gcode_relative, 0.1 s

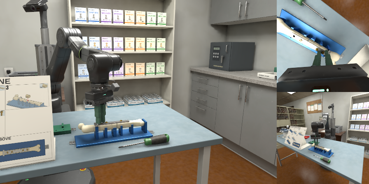R 707 205 933, 0 0 -100, 57 -82 0, 13. Base. Camera 1522 51 1227, -91 35 -21, 36 93 1

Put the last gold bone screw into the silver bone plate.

G91 G1 X0.3 Y0.2 Z0.2 A0.0 B0.0 C0.0 S22.4
